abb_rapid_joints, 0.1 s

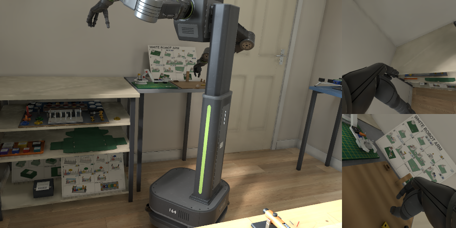R joints -60 35 27 123 11 -43 43, 233 -467 879, -2 -11 -99, 90 -44 3, 11, tips 13 22 104, 12 56 105, 5 36 63, -8 33 55, -18 33 50. L joints -61 74 80 131 80 -76 26, 378 402 1197, 0 0 -100, -100 0 0, 81, tips 13 10 103, 18 -89 104, 3 -90 105, -11 -90 102, -24 -88 86. Torso joints 846. Base. Camera -635 1472 1205, 46 -84 -29, -86 -50 6
T_ROB_R: MoveAbsJ [-59.7,35.3,26.9,123.4,11.2,-43.0,43.0], vmax, fine, tool0;
T_ROB_R: g_MoveTo 11.1;
T_ROB_R: Set_thumb [12.9,22.3,104.3];
T_ROB_R: Set_index [12.5,55.8,104.9];
T_ROB_R: Set_middle [5.4,36.3,62.8];
T_ROB_R: Set_ring [-7.9,33.3,55.2];
T_ROB_R: Set_little [-17.9,32.7,50.2];
T_ROB_L: MoveAbsJ [-60.9,74.4,80.4,130.9,80.3,-75.7,26.4], vmax, fine, tool0;
T_ROB_L: g_MoveTo 80.6;
T_ROB_L: Set_thumb [12.6,10.4,103.3];
T_ROB_L: Set_index [17.7,-89.1,104.2];
T_ROB_L: Set_middle [3.3,-89.6,105.2];
T_ROB_L: Set_ring [-10.5,-90.1,102.1];
T_ROB_L: Set_little [-23.6,-87.9,85.7];
Set_torso [846.4];
Set_base [0.0,0.0,0.0];

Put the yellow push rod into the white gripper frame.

T_ROB_R: MoveAbsJ [-57.2,25.6,28.2,119.7,5.2,-45.6,43.4], vmax, fine, tool0;
T_ROB_R: g_MoveTo 10.7;
T_ROB_R: Set_thumb [12.2,22.8,103.9];
T_ROB_R: Set_index [12.2,56.0,104.9];
T_ROB_R: Set_middle [5.2,36.7,63.0];
T_ROB_R: Set_ring [-8.0,33.3,55.3];
T_ROB_R: Set_little [-17.6,32.8,50.5];
T_ROB_L: MoveAbsJ [-61.0,74.4,80.4,131.0,80.2,-75.6,26.4], vmax, fine, tool0;
